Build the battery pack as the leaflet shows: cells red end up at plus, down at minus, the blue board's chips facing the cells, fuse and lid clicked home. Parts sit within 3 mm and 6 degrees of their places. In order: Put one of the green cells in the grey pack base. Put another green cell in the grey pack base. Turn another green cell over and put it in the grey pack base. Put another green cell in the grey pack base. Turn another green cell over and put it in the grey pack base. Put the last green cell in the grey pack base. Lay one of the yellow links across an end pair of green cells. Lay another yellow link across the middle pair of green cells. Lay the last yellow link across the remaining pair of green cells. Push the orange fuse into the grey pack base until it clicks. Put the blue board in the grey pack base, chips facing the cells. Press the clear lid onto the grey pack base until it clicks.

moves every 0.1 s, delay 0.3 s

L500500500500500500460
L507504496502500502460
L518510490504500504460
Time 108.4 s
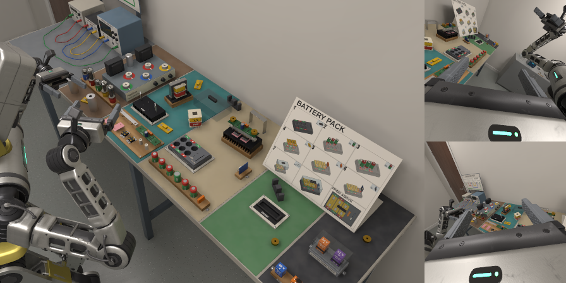C546 R419681464519507598598495482110e434739385 L373728539580512442446473420110e293778543

L531515485506500507464
L540519481508499509500
L544520478509499510500
L545520478509499510500
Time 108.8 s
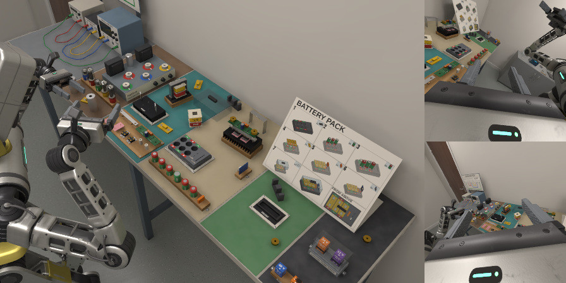C546 R419681464519507598598495481110e434739385 L378730536580518442447474419047e294776545

L540518480508499508500
L533514484507499506500
L528512487506499506500
L527512488506499506500e527476520
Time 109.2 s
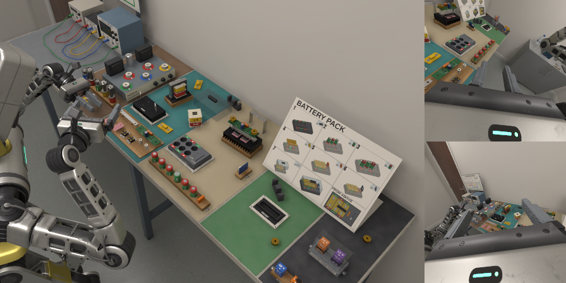C546 R419681464519507598598495481110e434739385 L397739526576537447452477416035e297765558

L527512488505499506500e541501509
L528511487505500506500e552518500
L530512485506500506500e556518495
L535514482507499508500e560509494
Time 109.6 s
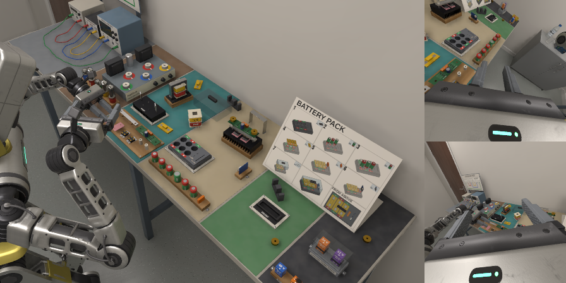C546 R419681464519507598598495481110e434739385 L409745520573548451454481413035e306750569

L540517479509499509500e565503490
L543519476510500510500e566501484
L543520476509500510500
L542521476509499510500
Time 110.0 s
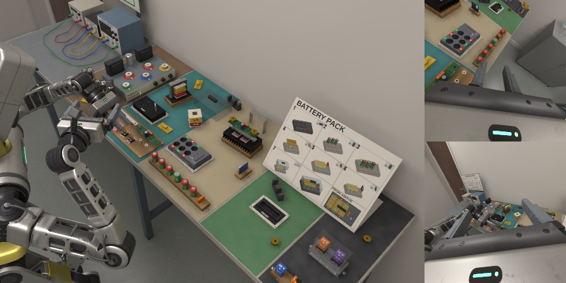C546 R419681464519507598598495481110e434739385 L423751513567560457457485411035e330756567

L541523476510499510500
L540524475510499510500
L539525476509499510500
L536526477508499509500
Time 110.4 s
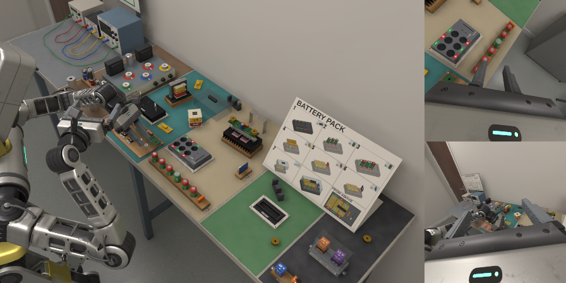C546 R419681464519507598598495481110e434739385 L442760502557575467459492409035e357756558

L532527479507499507500
L525524484504500504500
L518520489501500502500
L510512495
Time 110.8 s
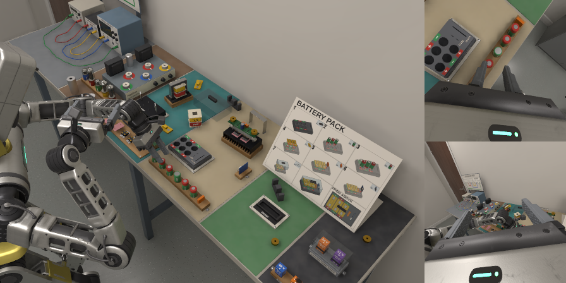C546 R419681464519507598598495481110e434739385 L458770492546586479460499408035e376751543

L503505498500500500500
hold
hold
L504508498
